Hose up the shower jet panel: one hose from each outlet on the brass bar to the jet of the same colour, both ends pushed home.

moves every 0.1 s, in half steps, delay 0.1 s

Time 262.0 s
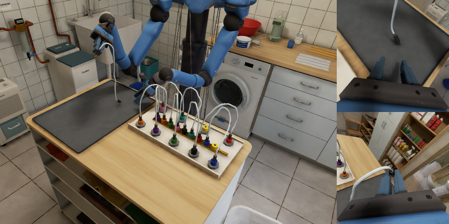C537 R427620513497533406428434479013e452675587 L466697533429571496494500600044e568685579

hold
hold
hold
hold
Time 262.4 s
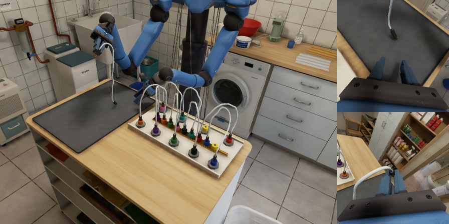C537 R427620513497533406428434479013e452675587 L466697533429571496494500600044e568685579

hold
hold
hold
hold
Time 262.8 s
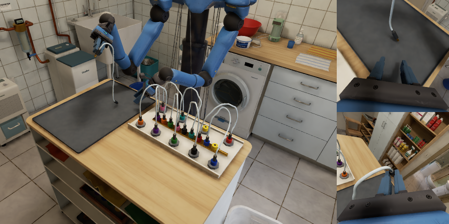C537 R427620513497533406428434479013e452675587 L466697533429571496494500600044e568685579

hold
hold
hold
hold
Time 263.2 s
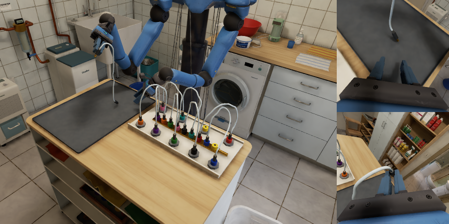C537 R427620513497533406428434479013e452675587 L466697533429571496494500600044e568685579

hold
R499500502500502500500 L489498497513500495490
R497500505500506500500 L478496493526498487500
R493500506500512500500 L473494491529496484500
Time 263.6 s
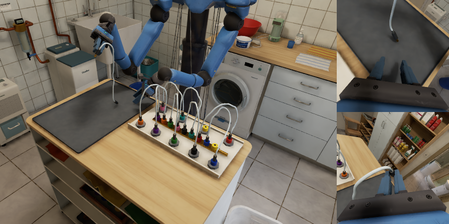C537 R427620513495533406428434480013e452675587 L464697533432573500493493600044e566683578

R492502508500516500500 L473494491529496484500
R492502510500518500500 L475492492529498486500
R493502512500520500500 L476492494529498486500
R493502512500520500500 L476492494529496486500
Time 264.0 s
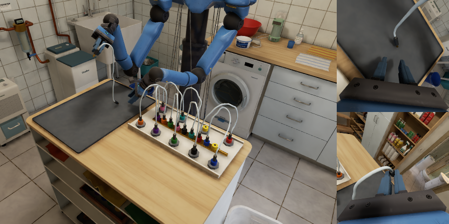C537 R425621515484533407426434489013e454676587 L458696531440579516489472595034e555674569

R492504510500516500500 L475492492529496486500
R494504508500512500500 L475492492529496484500
R497502505500508500500 L475492492527496485500
L484494496516498492500
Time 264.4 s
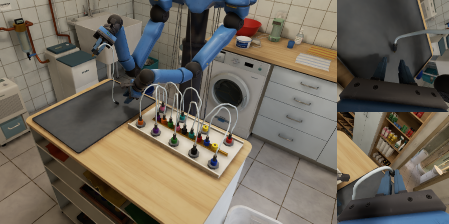C537 R424622517473533409425434498013e457678587 L452694529449579533482452586034e546661560

hold
hold
L502498501
hold
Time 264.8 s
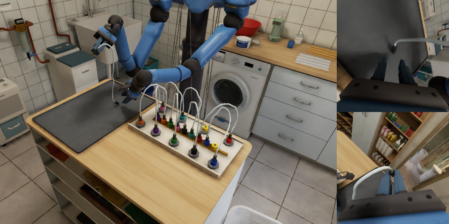C537 R424622517473533410425434498013e458678587 L451694529450579536480449584034e543655557

hold
L485510504501496498494
L471520508501492498500
L467522509499492498500
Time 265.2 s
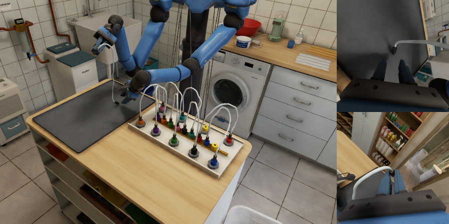C537 R424622517473533410425434498013e458678587 L449695529450579536478448583034e542655557

L469522506499492496500
L470520506499494498500
L477520506500498500495
L484514502
